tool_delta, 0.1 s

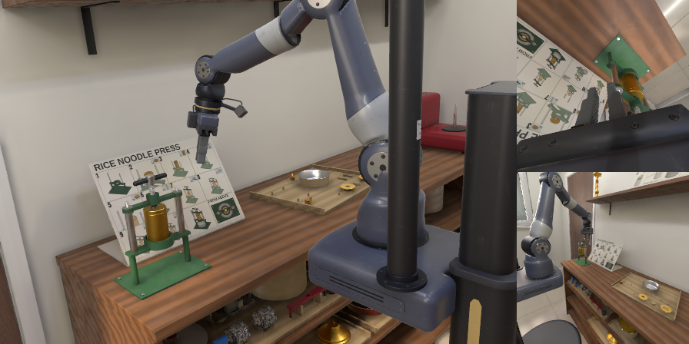R -170 313 1188, -24 97 0, 22 5 -97, 16. Base. Camera 597, -2 29 96, 100 7 0

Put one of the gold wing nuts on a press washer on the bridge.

R545484488507500525500 B500500500
